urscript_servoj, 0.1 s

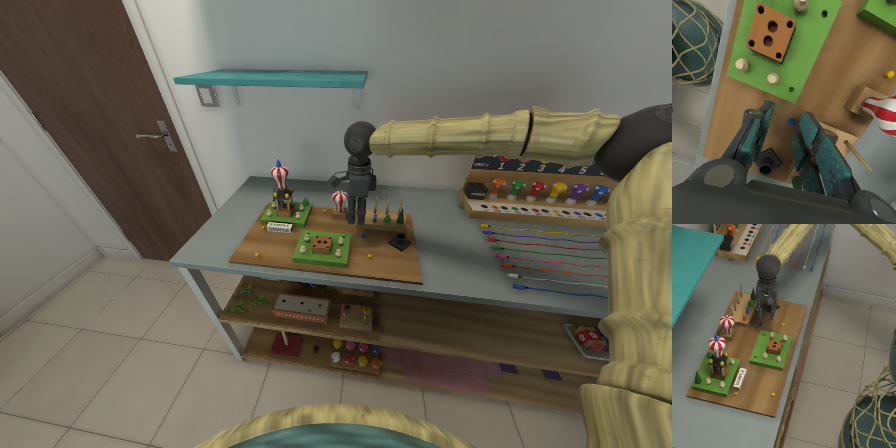R joints 116 32 70 103 110 80 -23, 716 -54 132, 0 0 -100, 100 -3 0, 36. Torso joints 513. Camera 136 0 554, 78 1 -62, 1 -100 0
servoj([2.0275, 0.5656, 1.2215, 1.8021, 1.9284, 1.4025, -0.4076])
rq_move(174)
set_torso([0.513])

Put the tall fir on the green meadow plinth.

servoj([2.0216, 0.6245, 1.2263, 1.7656, 1.9178, 1.4397, -0.5347])
